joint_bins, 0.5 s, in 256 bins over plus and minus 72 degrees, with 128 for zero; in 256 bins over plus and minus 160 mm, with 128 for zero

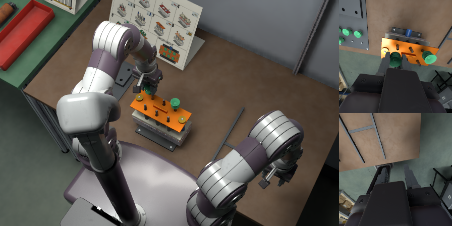R joints 23 7 40 115 -1 18 -22, 310 -296 245, -1 0 -100, 0 -100 0, 46. L joints 7 16 35 105 -1 25 -6, 389 233 247, -1 1 -100, 1 -100 -1, 31. Torso joints 914. Base. Camera -228 -276 1573, 38 26 -89, 52 -85 -3

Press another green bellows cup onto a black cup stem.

128 128 128 128 128 128 128 125 113 133 128 123 128 128 143 1 128 128 128 128
